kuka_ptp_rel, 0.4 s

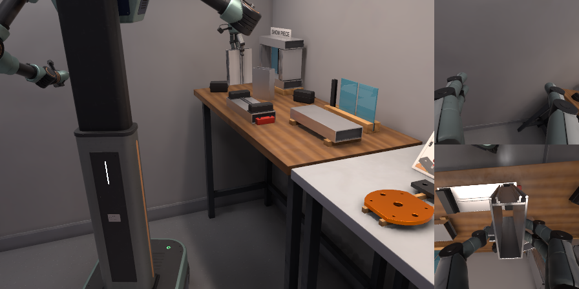R joints 5 56 109 48 -104 -7, 435 -479 1146, 6 -17 -98, 94 35 0, 46, tips 0 -32 145, 12 32 146, -12 31 146. L joints -47 25 113 58 17 74, 380 333 1056, 98 0 -20, 8 -94 34, 126, tips 0 75 145, 12 -74 147, -12 -74 147. Torso joints 936. Base. Camera -1343 -481 1386, 93 6 -37, 5 -100 -4

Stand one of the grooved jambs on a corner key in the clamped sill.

R: PTP_REL {A1 0.08, A2 -1.75, A3 -0.42, A4 -1.82, A5 -0.22, A6 -0.98}
R: GRIP(31.5)
L: PTP_REL {A1 0.07, A2 0.20, A3 -0.15, A4 0.06, A5 0.07, A6 0.20}
